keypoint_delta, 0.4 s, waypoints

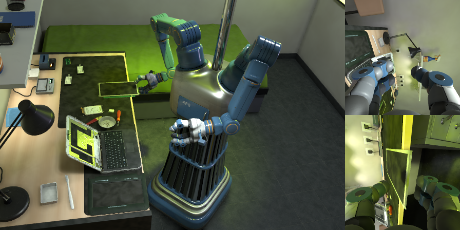R -85 1300 1708, -90 40 -17, 40 91 8, 46, tips 0 -35 116, 15 34 117, -15 34 117. L 102 954 958, -97 20 -14, -20 -98 -1, 30, tips 0 27 116, 15 -26 117, -16 -25 117. Camera 1324, 6 67 74, 100 -9 0

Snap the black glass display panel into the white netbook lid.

R478515495500497502493490500t500500500i500500500m500501500 L499500500500496500502504500t500500500i500500500m500500500
